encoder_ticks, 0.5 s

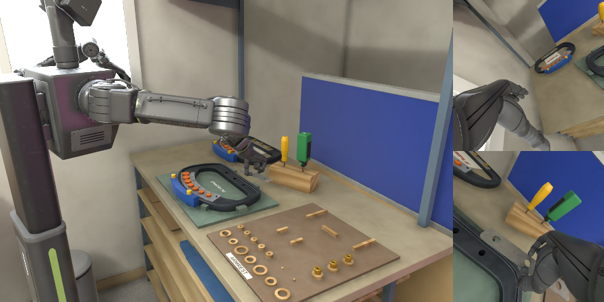R joints 83 52 -110 101 39 -57 86, 563 -256 96, 0 -1 -100, 97 -23 1, 13, tips 15 21 91, 15 56 92, 5 38 53, -9 35 48, -18 35 43. L joints -67 78 94 128 86 -80 27, 383 400 367, 1 0 -100, -100 0 -1, 81, tips 13 10 103, 18 -89 104, 3 -90 105, -11 -90 102, -24 -88 86. Torso joints 772. Base. Camera -292 -1077 609, 62 71 -33, 75 -66 -2
2990,2641,801,3198,2487,1404,3025,13,15,21,91,15,56,92,5,38,53,-9,35,48,-18,35,43,1283,2940,3122,3505,3029,1133,2354,81,13,10,103,18,-89,104,3,-90,105,-11,-90,102,-24,-88,86,772,0,0,2048

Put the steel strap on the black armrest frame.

2948,2391,806,3114,2386,1280,3198,0,15,29,87,16,47,88,5,38,53,-9,35,47,-18,35,43,1283,2938,3122,3506,3029,1134,2354,81,13,10,103,18,-89,104,3,-90,105,-11,-90,102,-24,-88,86,772,0,0,2048
